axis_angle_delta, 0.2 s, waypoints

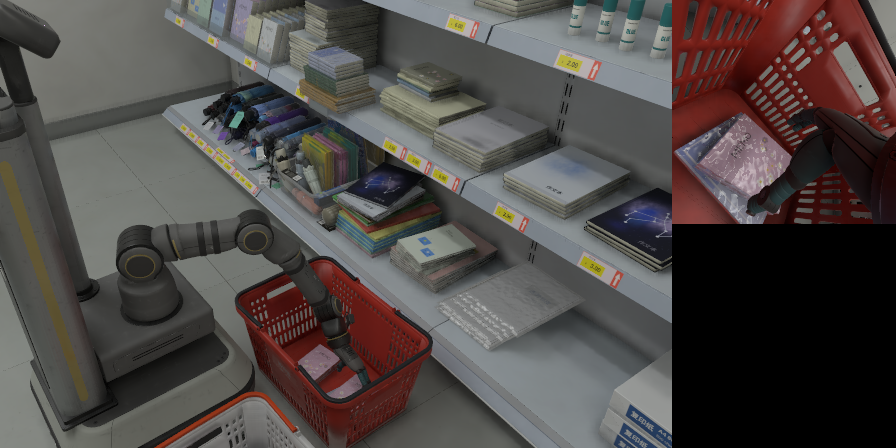R 451 -306 100, -7 -2 -100, 3 -100 2, 81, tips 12 -18 99, 18 96 99, 3 97 101. Base. Camera -274 -1176 1378, 50 66 -56, 79 -61 0

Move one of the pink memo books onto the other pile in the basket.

position: -0.1 0.0 -2.8; rotation: 0.00 0.00 1.00 4.5; thumb: 0.0 0.5 0.2; index: 0.0 -0.2 0.1; middle: 0.0 -0.2 0.1
base: 0.0 0.0 0.0
